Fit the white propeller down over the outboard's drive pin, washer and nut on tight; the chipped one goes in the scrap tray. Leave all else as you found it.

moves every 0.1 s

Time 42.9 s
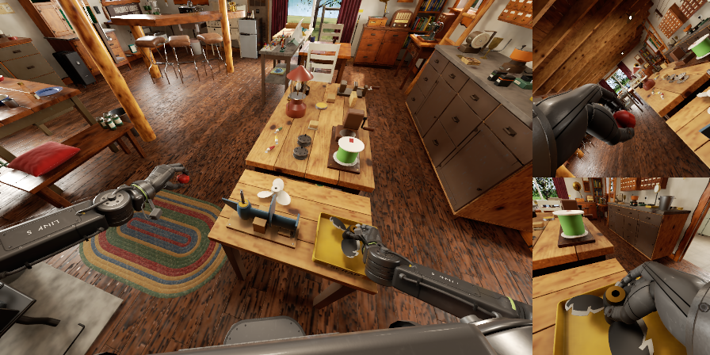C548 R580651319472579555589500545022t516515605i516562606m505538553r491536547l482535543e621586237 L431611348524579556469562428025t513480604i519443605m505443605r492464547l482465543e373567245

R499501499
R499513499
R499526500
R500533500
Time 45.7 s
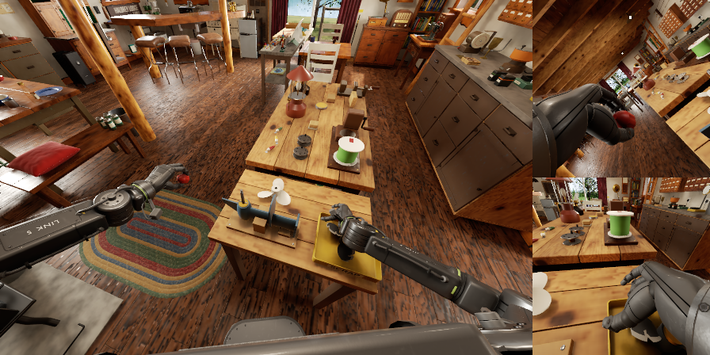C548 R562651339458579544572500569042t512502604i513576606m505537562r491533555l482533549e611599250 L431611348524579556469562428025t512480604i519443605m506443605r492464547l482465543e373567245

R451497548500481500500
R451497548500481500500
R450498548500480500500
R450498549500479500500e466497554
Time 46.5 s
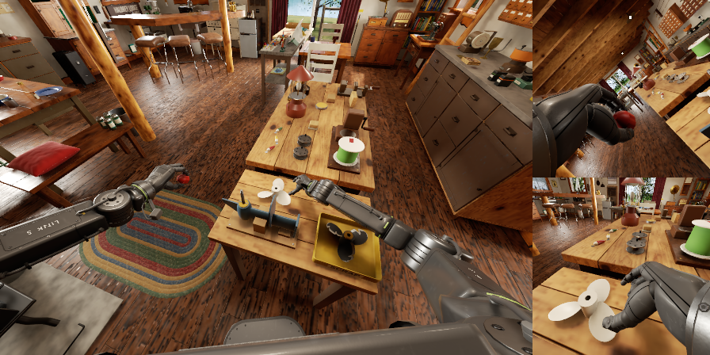C549 R528651372442579520533500594042t512502604i513576606m505537562r491533556l482533550e590601281 L432611347524579556469562428025t512481604i519443605m506443605r492464547l482465543e373567245

R481504518501489500500e478488528
R491502508
hold
hold
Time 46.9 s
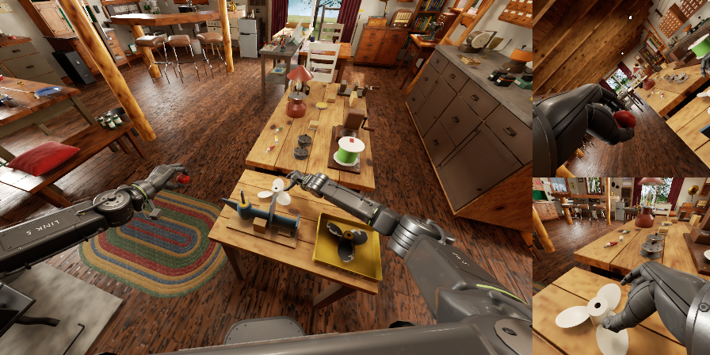C549 R524652377440579515524500597042t512502604i513576606m505537562r491533556l482533550e586598286 L432611347524579556469562428025t513480604i519443605m505443605r492464547l482465543e373567245

hold
hold
hold
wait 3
R492507498t500502501
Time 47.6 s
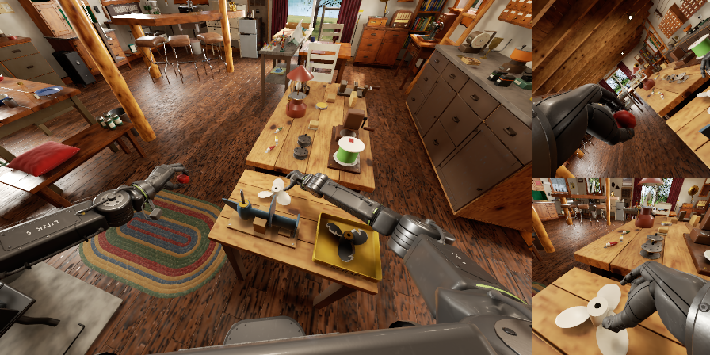C549 R524652377440579515524500597042t512502604i513576606m505537562r491533556l482533550e586598287 L432611347524579556469562428025t513480604i519443605m505443605r492464547l482465543e373567245

R484514499t500509500i500493500r500500499l500500499
R477523500t500503500i500499500l500499500
R474527501t500504500i500496500
R475527500t501514499i501486499m500500498r500501498l500500499
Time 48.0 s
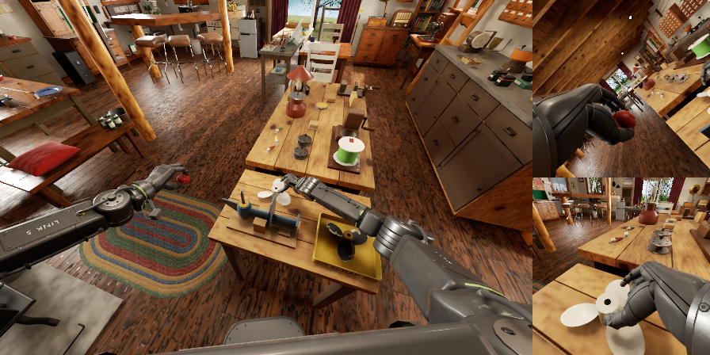C549 R517659378440579515523500597034t512507605i513572606m505537562r491533555l482532550e578602288 L432611347524579556469562428025t513480604i519443605m505443605r492464547l482465543e373567245

R479523500t500504500i500496500m500500501r500501500l500501500
R486515498t500496500i499504500m500500501r500500501l500500501
Ri499509500l500500501
hold
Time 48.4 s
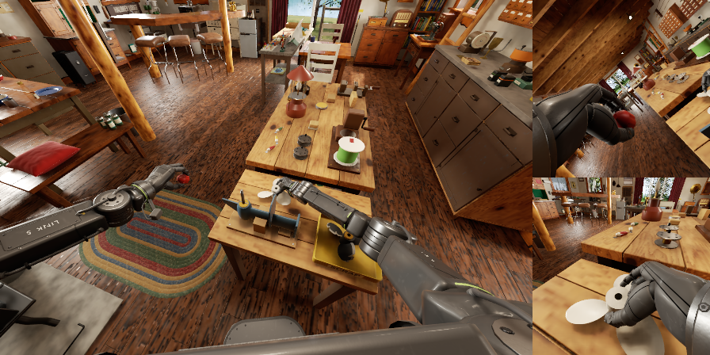C549 R513664379440579515524500597034t512507605i512572606m505537562r492534555l482533550e571604288 L432611347524579556469562428025t513480604i519443605m505443605r492464547l482465543e373567245

Ri500501500
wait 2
R499500498t500505500i500496500
R499501498
Ri500496500
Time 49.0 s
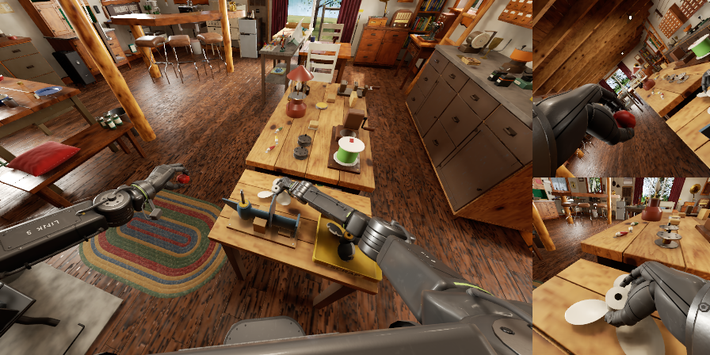C549 R513665379440579515524500597030t513510605i512569606m505537562r492534556l482533550e571604289 L432611347524579556469562428025t513480604i519443605m505443605r492464547l482465543e373567245

R499501497t500504500i500496500
Rt500504500i500495500
Ri500495500
Rt500499500i500495500
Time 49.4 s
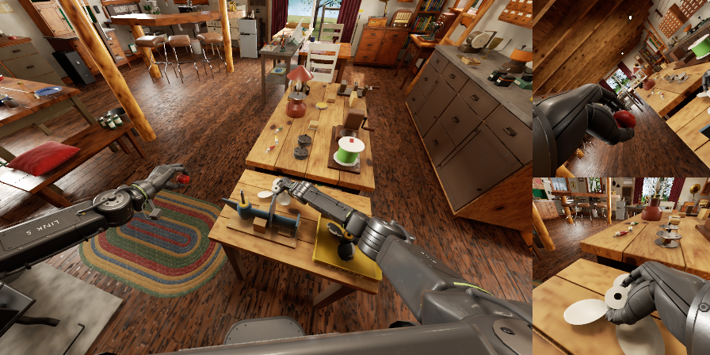C549 R513665379440579515524500597026t513512605i512564606m505537562r492534556l482533550e570604289 L432611347524579557469562428025t513480604i519443605m505443605r492464547l482465543e373567245

Ri500494500
Rt500505499i500494499
Rt501514498i502487497m500500498r500500498l500500498
Rt501515498m500500497l501500498
Rt501515498i502487497r500500497
Rt501515498i501486497m500500497l501501498
Rm500500497r500500498l501500498
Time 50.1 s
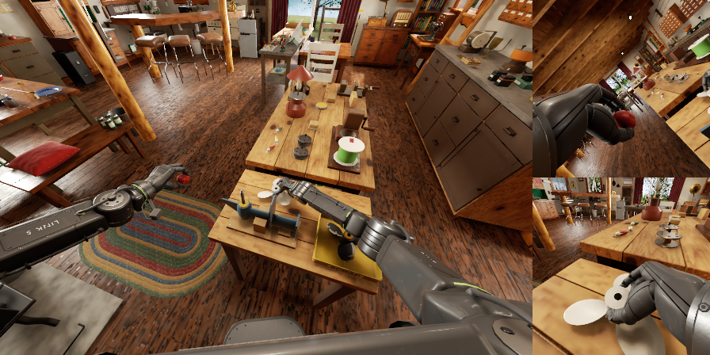C549 R513665379440579515524500597023t513513605i513562605m505537559r492534553l483533547e570604289 L432611347524579556469562428025t513480604i519443605m505443605r492464547l482465543e373567245

Rt501516497i501485497r500500498l500500498
Rm500500497r500500498l500500498
Rt501517497i502484497r500500498l500500498
Ri502484496m500500498r500500498
R499498496t501517497i503483496m500500498r500501498l500500498
R499494497t501518497
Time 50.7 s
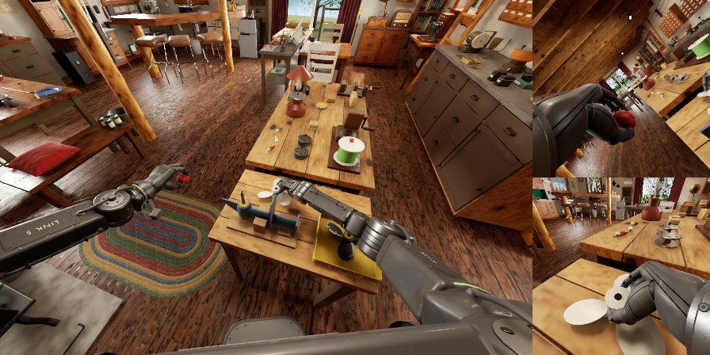C549 R513665379440579515524500597023t513514605i512562605m505537555r492534549l482533545e571604289 L432611347524579556469562428025t513480604i519443605m505443605r492464547l482465543e373567245

R499488497t501519496i502482495m500501498r500501498l500501499
R499478497r500501499l500501499
R498468497t503520496i502481495
R497459496t503522495i503479494r500501499l500501499
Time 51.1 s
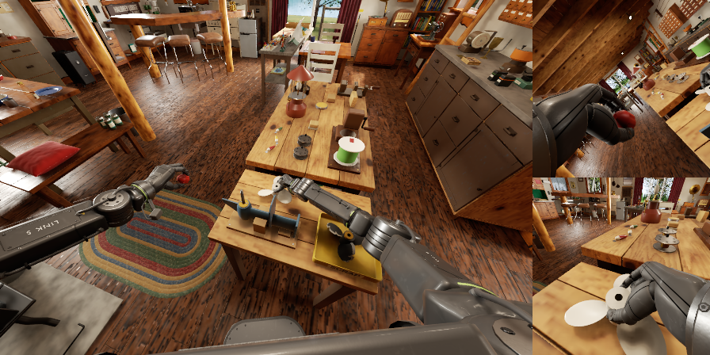C549 R513659379440579515524500597023t512514604i512562605m505538553r492535548l482534543e574603288 L432611347524579556469562428025t513480604i519443605m505443605r492464547l482465543e373567244

R497451496t503524494i504478493e518481509
R497444495r499501499
R496439495
R496437494
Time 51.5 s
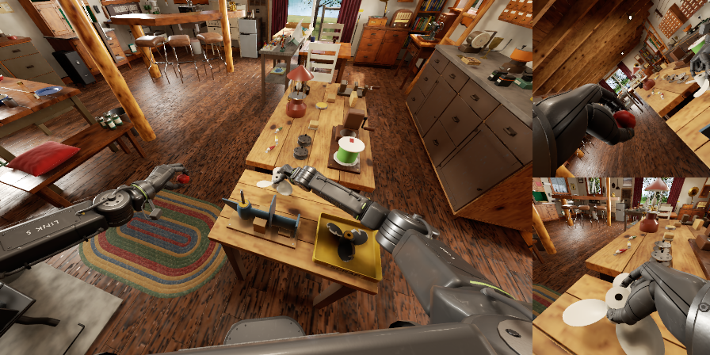C549 R512642379440579515524499597023t512514604i513562605m505538553r491536547l482535542e581597290 L432611347524579556469562428025t513480604i519443605m505443605r492464547l482465543e373567244

R495435493
R492435491500499500500
R489437488e507476512
R483441482
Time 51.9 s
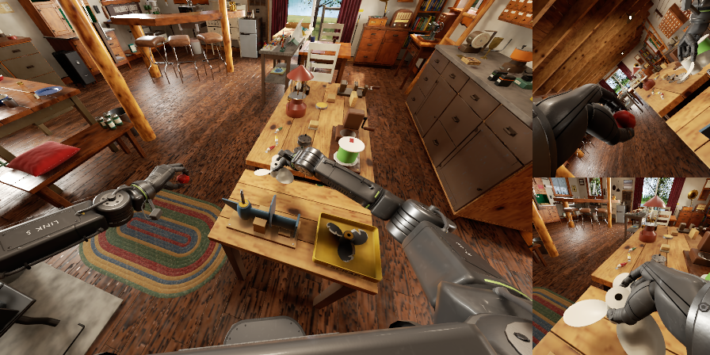C549 R510621377440579515524499597023t512514604i514562605m505538553r491536547l482535542e585591293 L432611347524579556469562428025t513480604i519443605m505443605r492464547l482465543e373567244

R476446476
R468457468500499500500
R462468461
R457481456e483502507
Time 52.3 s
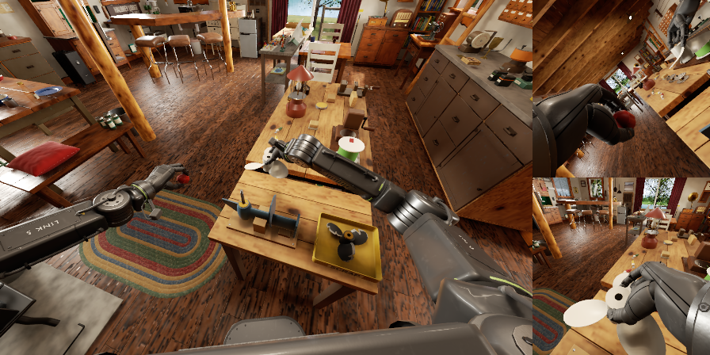C549 R502606368440579515523499597023t512514604i514562605m505538553r491536547l482535542e584587295 L432611347524579556469562428025t513480604i519443605m505443605r492464547l482465543e373567244

R455490454t504523494e479506506
R454496453499499500500e476509506
R455500454e474511504
R462505460e476512502
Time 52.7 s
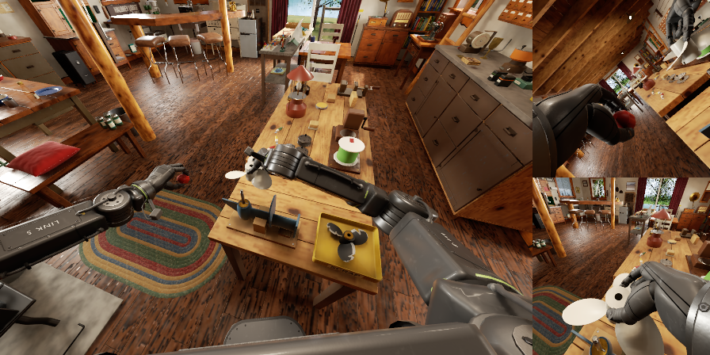C549 R487604353440579514523500597023t513514604i514562605m505538553r491536547l482535542e576590297 L432611347524579556469562428025t513480604i519443605m505443605r492464547l482465543e373567245

R470510469500499500500e482511499
R482509480
hold
hold
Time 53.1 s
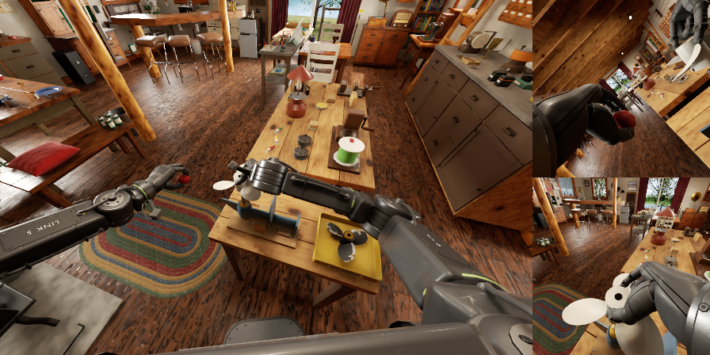C549 R480607346440579514522500598023t513514604i514562605m505538553r491536547l482535542e571593297 L432611347524579557469562428025t513480604i519443605m505443605r492464547l482465543e374567245

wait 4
R499500499
hold
hold
hold
